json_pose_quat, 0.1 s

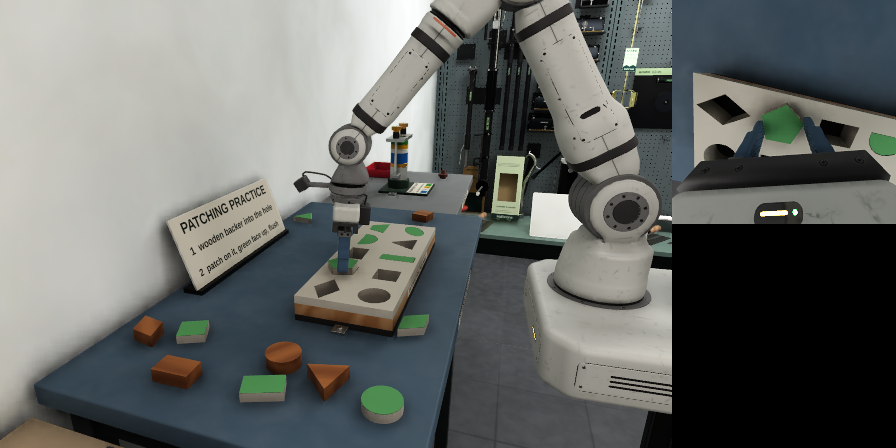R 521 54 68, 7 1 -100, 24 -97 0, 56. Base. Camera 294 863 420, 27 -91 -32, -96 -28 -1
{"arm": {"position": [0.521, 0.054, 0.068], "rotation": [0.003, -0.992, -0.123, -0.035], "gripper": 0.056}, "base": [0.000, 0.000, 0.000]}

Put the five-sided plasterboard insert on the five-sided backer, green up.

{"arm": {"position": [0.521, 0.054, 0.063], "gripper": 0.052}}
